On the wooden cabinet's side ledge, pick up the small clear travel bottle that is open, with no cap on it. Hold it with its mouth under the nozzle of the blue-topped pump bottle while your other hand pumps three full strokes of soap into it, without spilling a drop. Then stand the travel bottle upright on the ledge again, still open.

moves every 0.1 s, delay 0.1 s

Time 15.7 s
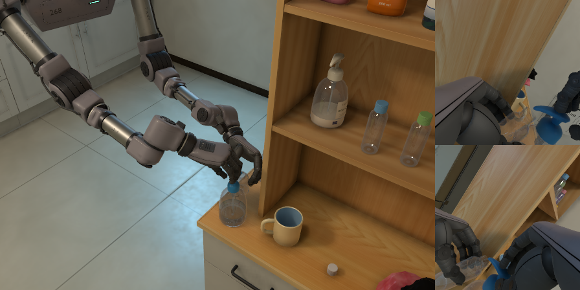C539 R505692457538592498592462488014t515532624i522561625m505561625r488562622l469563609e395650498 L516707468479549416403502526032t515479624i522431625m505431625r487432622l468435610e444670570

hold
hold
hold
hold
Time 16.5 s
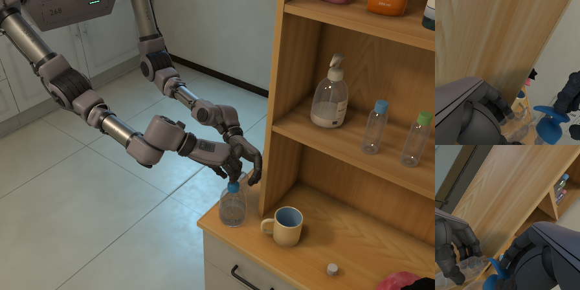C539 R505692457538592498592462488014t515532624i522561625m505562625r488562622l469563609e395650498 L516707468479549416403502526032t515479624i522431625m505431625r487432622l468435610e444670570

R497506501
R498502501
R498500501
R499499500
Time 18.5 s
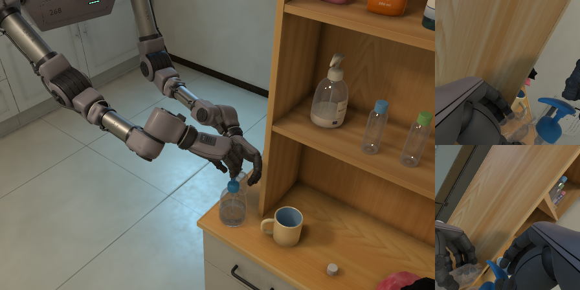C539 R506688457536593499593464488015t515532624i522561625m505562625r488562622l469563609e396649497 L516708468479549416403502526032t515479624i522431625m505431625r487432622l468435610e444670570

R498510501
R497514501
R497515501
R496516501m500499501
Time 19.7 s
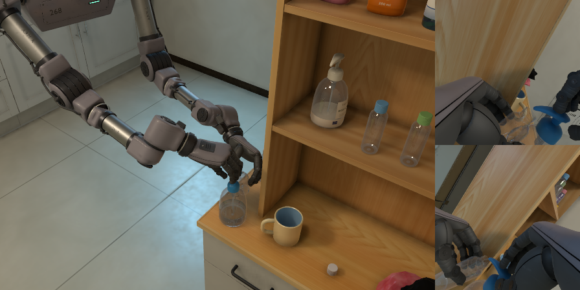C539 R506692457538592498592462488015t515532624i522561625m505562625r488562622l469563609e395650498 L516707468479549416403502526032t515479624i522431625m505431625r487432622l468435610e444670570

hold
hold
Rm500498502
hold
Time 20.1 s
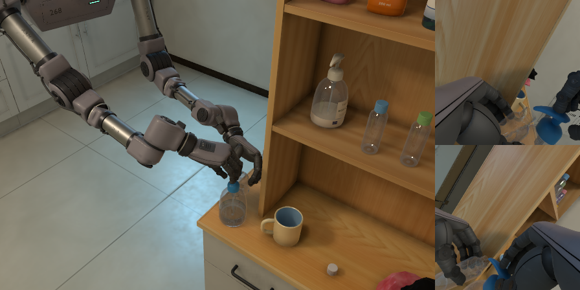C539 R506692457538592498592462488015t515532624i522561625m505562625r488562622l469563609e395650498 L516707468479549416403502526032t515479624i522431625m505431625r487432622l468435610e444670570

hold
hold
hold
R496509501
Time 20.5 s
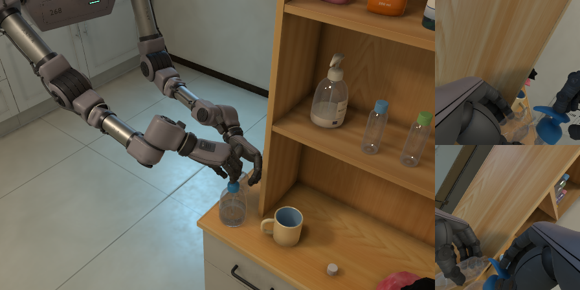C539 R506692457538592498592462488014t515532624i522561625m505562625r488562622l469563609e395650498 L516707468479549416403502526032t515479624i522431625m505431625r487432622l468435610e444670570

R497505501
R498502501
R498500501
R499499500
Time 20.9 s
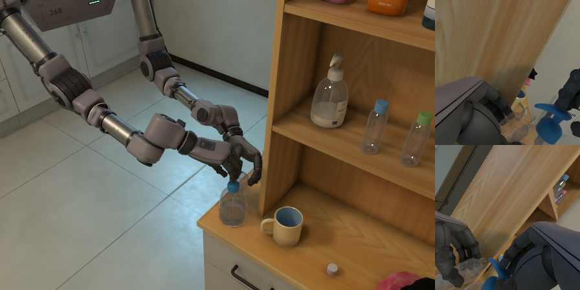C539 R506690457537593498592463488014t515532624i522561625m505561626r488562622l469563609e396650498 L516707468479549416403502526032t515479624i522431625m505431625r487432622l468435610e444670570

R499498500
R500495500
R500494500
R500495500m500500499
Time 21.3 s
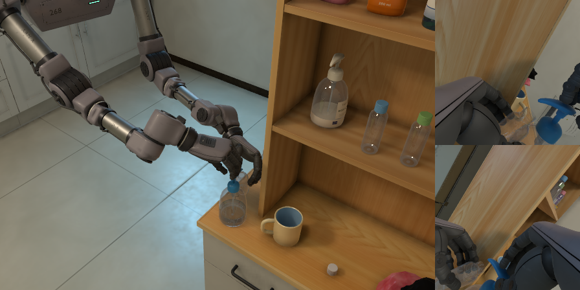C539 R506687457536593499592464488014t515532624i522561625m505560627r488562622l469563609e396650497 L516708468479549416403502526032t515479624i522431625m505431625r487432622l468435610e444670570

Rm500501499
R500500500
Rm500501499
hold
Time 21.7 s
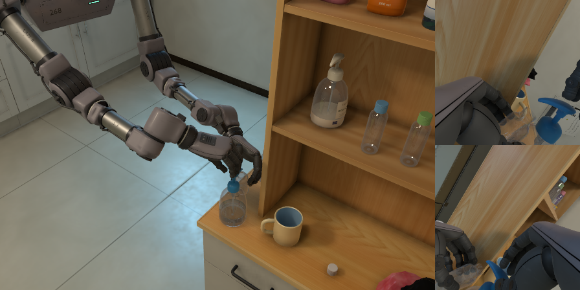C539 R506686457536593499593464488014t515532624i522561625m505561626r488562622l469563609e396649497 L516707469479549416403502526032t515479624i522431625m505431625r487432622l468435610e444670570

hold
hold
hold
hold
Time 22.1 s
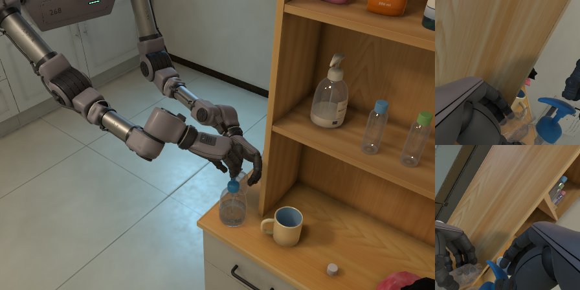C539 R506686457536593499593464488014t515532624i522561625m505561625r488562622l469563609e396649497 L516708469479549416403502526032t515479624i522431625m505431625r487432622l468435610e444670570

R500505500
R499509500
R499510501
R498510501
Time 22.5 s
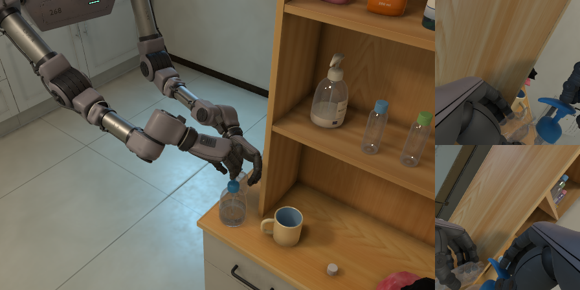C539 R506688457536593499592464488014t515532624i522561625m505561625r488562622l469563609e396649497 L516708469479549416403502526032t515479624i522431625m505431625r487432622l468435610e444670570

R497513501
R497515501
R497516502m500500502
R496517502m500500502
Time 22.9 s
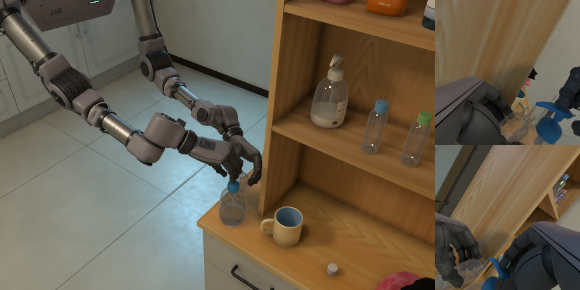C539 R506690457537593498592463488015t515532624i522561625m505562624r488562622l469563609e396650497 L516707468479549416403502526032t515479624i522431625m505431625r487432622l468435610e444670570

hold
R496512502
Rm500500503 Lt502488498i500504499m500506498r500501500
hold
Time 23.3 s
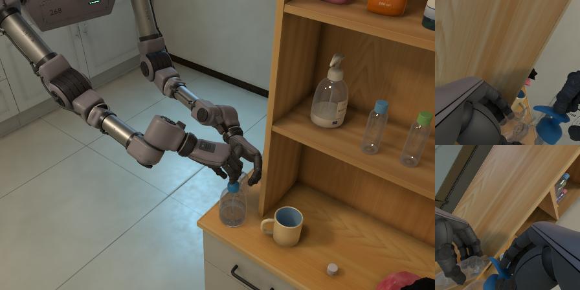C539 R505692457538593498592462488015t515532624i522561625m505562624r488562622l469563609e395650498 L516707468479549416403502526032t515479624i522431625m505431625r487432622l468435610e444670570

Rm500499503
hold
hold
hold
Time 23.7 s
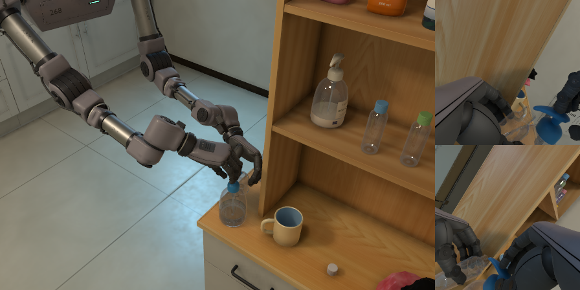C539 R505692457538592498592462488014t515532624i522561625m505562625r488562622l469563609e395650498 L516707468479549416403502526032t516478624i522431625m505431625r487432622l468435610e444670570

Lt499488498r500502500
hold
hold
hold
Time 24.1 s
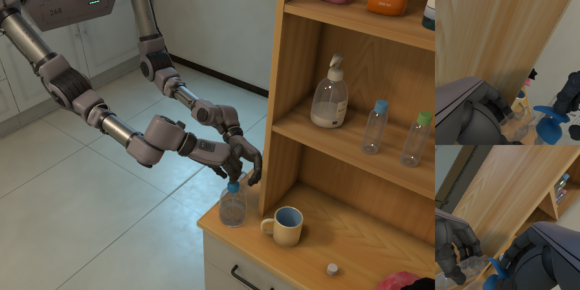C539 R505692457538592498592462488014t515532624i522561625m505561625r488562622l469563609e395650498 L516707468479549416403502526032t515478624i522431625m505431625r487432622l468435610e444670570

hold
Rm500500503
hold
Rm500501503
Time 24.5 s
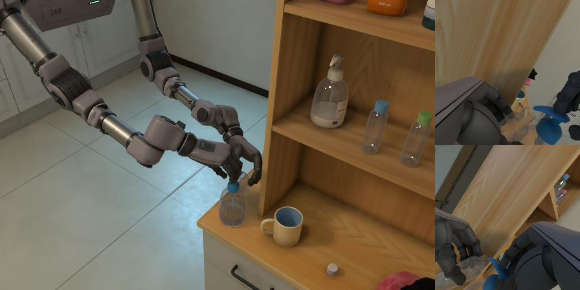C539 R505692457538592498592462488014t515532624i522561625m505561625r488562622l469563609e395650498 L516707468479549416403502526032t515479624i522431625m505431625r487432622l468435610e444670570

R496513502m500501502
hold
hold
Rm500501502
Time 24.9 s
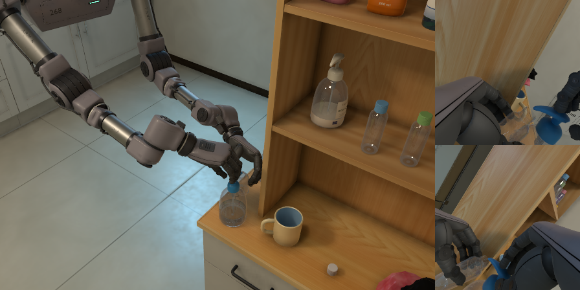C539 R505692457538592498592462488014t515532624i522561625m505561625r488562622l469563609e395650498 L516707468479549416403502526032t515479624i522431625m505431625r487432622l468435610e444670570

hold
Rm500502502
R497511502
R497507501
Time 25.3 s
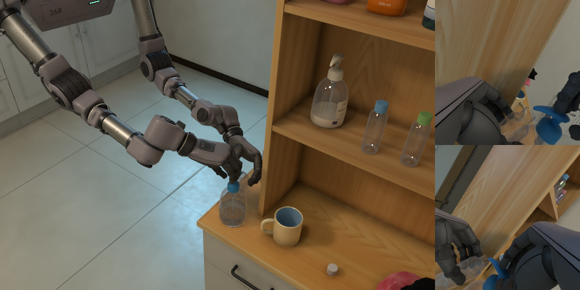C539 R505692457538592498592462488015t515532624i522561625m505562625r488562622l469563609e395650498 L516707468479549416403502526032t515479624i522431625m505431625r487432622l468435610e444670570

R498503501
R499501501
R499499501m500501502 L499501501499499499500
R500498500 L499501503497498499500
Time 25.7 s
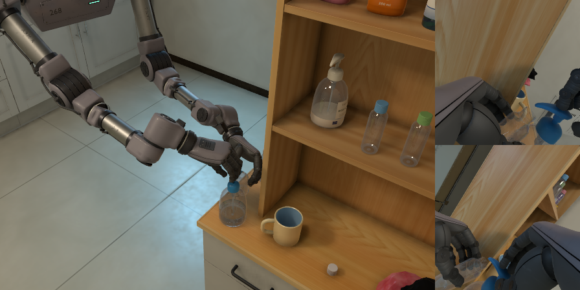C539 R505690457537593498592463488015t515532624i522561625m505562625r488562622l469563609e395650498 L516707468479549416403502526032t515479624i522431625m505431625r487432622l468435610e444670570

R500496500 L498502505493496499500
R500494501 L499503507489492498500
R499488500 L500504509487489498500
R496478499m500499499 L500503510488489498500
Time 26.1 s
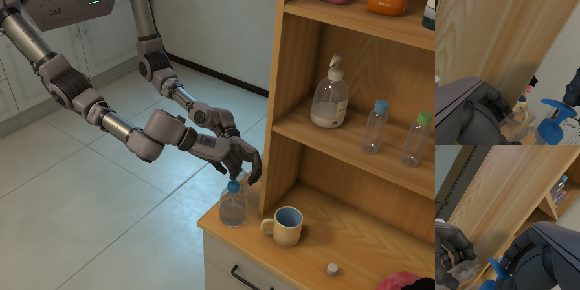C539 R505687457536593499592464488015t515532624i522561625m505563627r488562622l469563609e396650498 L516708471488539409402507516032t515479624i522431625m505431625r487432622l468435610e440672573

R490477498m500499498 L503502508488488499500
R481481497499500500500 L503504507488487499500
R475487495498501501500 L503503503489487499500
R474487495 L506503499490486500500
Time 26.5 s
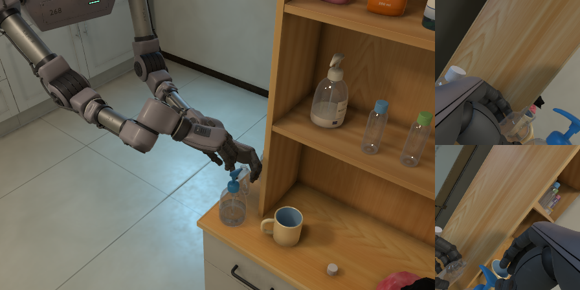C539 R499678456536593497592464488015t515532624i522561625m505562625r488562622l469563609e392654500 L518708474506522403401511496032t515479624i522431625m505431625r487432622l468435610e437672571

R478489496499500500500 L508503496492485501500
R483493496499500500500 L509504494493485501500
R489496498 L508506495495484502500
R496498499 L508507496497483502500
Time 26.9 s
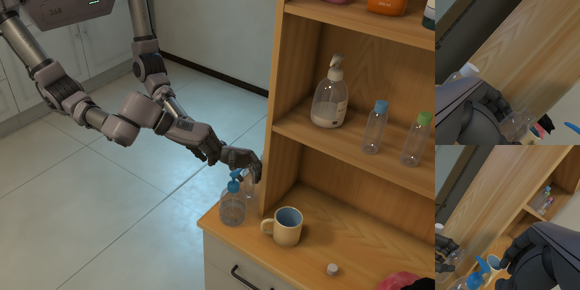C539 R490674454536593495592464488015t515532624i522561625m505562625r488562622l469563609e387658501 L522710473528510405404508473032t515479624i522431625m505431625r487432622l468435610e439668563

L506507498499484503500
L504506500501487503500
R500500500 L502507501501492502500
L501509500501497501500
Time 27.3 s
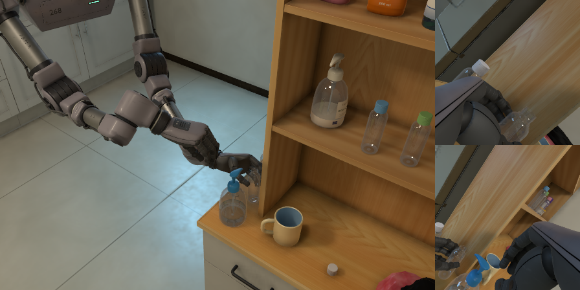C539 R490673454536593495592464488015t515532624i522561625m505562625r488562622l469563609e387658501 L525712473548510413412504453032t515479624i522431625m505431625r487432622l468435610e442663555

L501506499r500503499
hold
L500501500
hold
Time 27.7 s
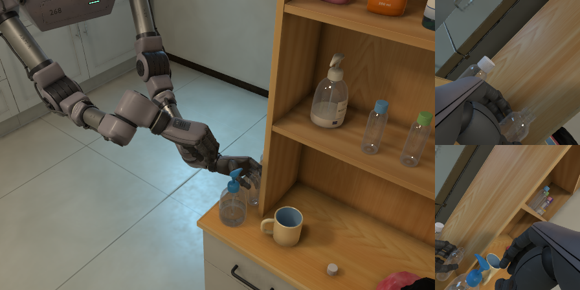C539 R490673454536593495592464488015t515532624i522561625m505562625r488562622l469563609e387658501 L525714472549511413413504452032t515479624i522431625m505431625r487433622l468435610e444661552

hold
hold
hold
hold
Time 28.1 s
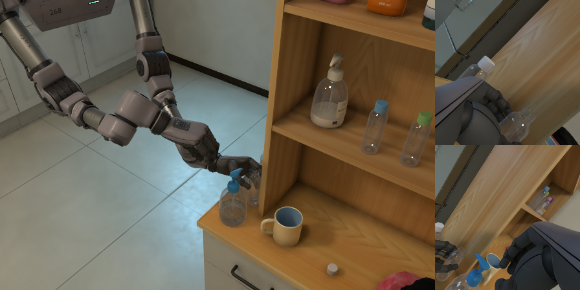C539 R490673454536593495592464488015t515532624i522561625m505562625r488562622l469563609e387658501 L525714472549511413413504452032t515479624i522431625m505431625r487433622l468435610e444661552

Lt500490498i500503499m500505498r500502500
Lt500496499i500501500m500502499r500501500
Lt500501500i500499500m500499500r500499500
Ll500499500
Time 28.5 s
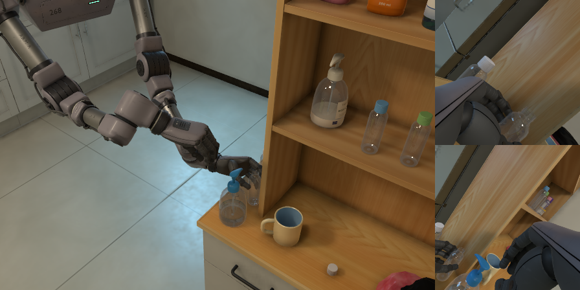C539 R490673454536593495592464488015t515532624i522561625m505562625r488562622l469563609e387658501 L525714472548511413413504452034t515479624i522431625m505431625r487432622l468435610e444661552

Li500499500m500499500r500499500
Lt500501500i500499500m500499500r500499500l500498500
Lt500502500i500497500m500497500r500497500l499497500
Lt500506500i501494500m500493500r499493500l498493500
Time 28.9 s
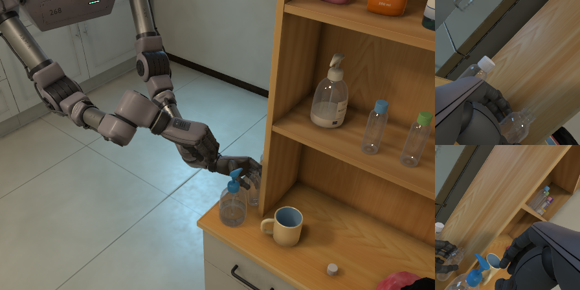C539 R490673454536593495592464488015t515532624i522561625m505562625r488562622l469563609e387658501 L525714472548511413413504452037t515481625i523429625m505429625r487431622l468433610e444661552

Lt500507500i501492500m500491500r499490499l498489500
Lt500505500i501493500r499491499l497488500
Lt500502500
hold
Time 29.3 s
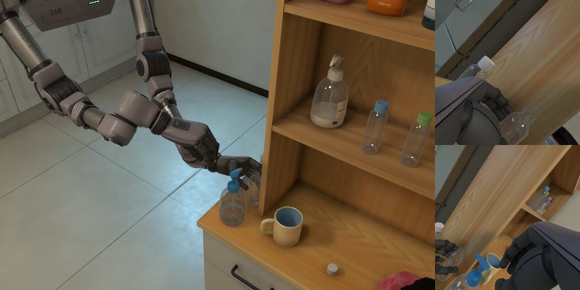C539 R490673454536593495592464488015t515532624i522561625m505562625r488562622l469563609e387658501 L525714472548511413413504452050t515487625i523422625m505421625r486422622l466423610e444661552

hold
L500493500
L500484500
L500473501
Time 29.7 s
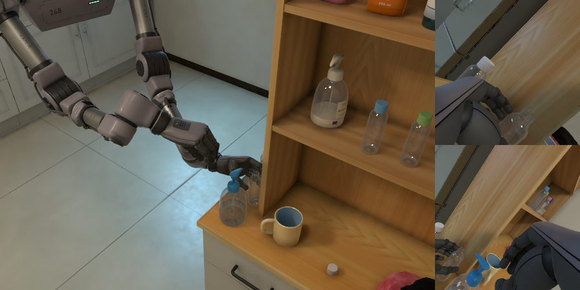C539 R490673454536593495592464488015t515532624i522561625m505562625r488562622l469563609e387658501 L525712472549511413413504451052t515487625i523420625m505420625r486419621l465419610e441664556

L500461501
L500456500
L500456501
L495464516
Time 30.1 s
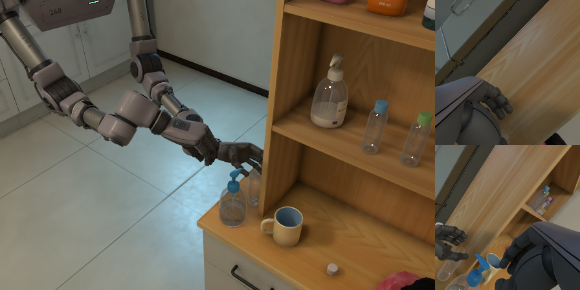C539 R490673454536593496592464488015t515532624i522561625m505562625r488562622l469563609e387658501 L525698473549512413413504451052t515487625i523420625m505420625r486419621l465419610e436669564

L488475534
L481484544
L478486544
L479489536
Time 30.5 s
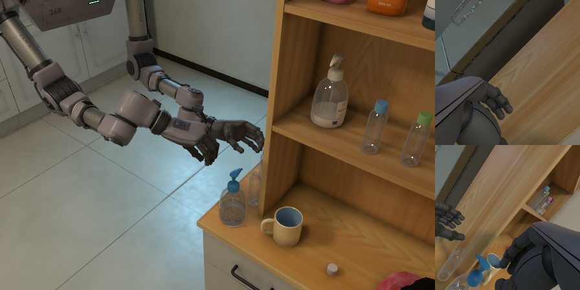C539 R490673454536593496593464488015t515532624i522561625m505562625r488562622l469563609e387658501 L520686484549512413413504451052t515487625i523420625m505420625r486419621l465419610e429674580

L483494527
L491497514
L497499505
hold
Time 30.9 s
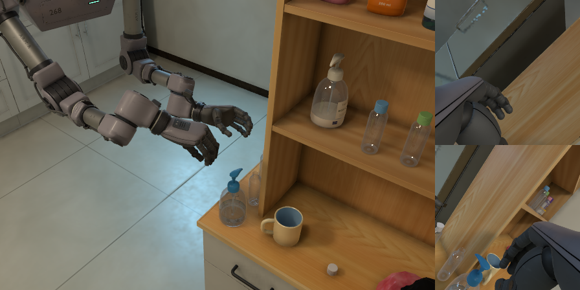C539 R490673454536593496592464488015t515532624i522561625m505562625r488562622l469563609e387658501 L513683496548511413413504452052t515487625i523420625m505420625r486419621l465419610e420676592

hold
hold
hold
hold
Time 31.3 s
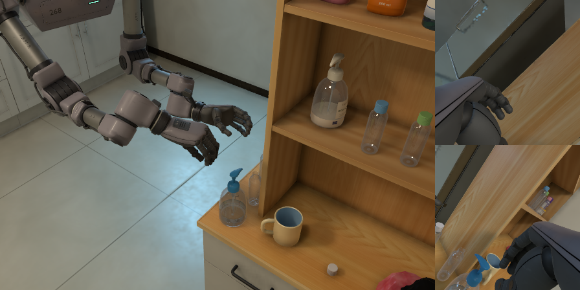C539 R490673454536593495592464488015t515532624i522561625m505562625r488562622l469563609e387658501 L513683496548511413413504452052t515487625i523420625m505420625r486419621l465419610e420676592

L501500499
hold
L501500500
hold
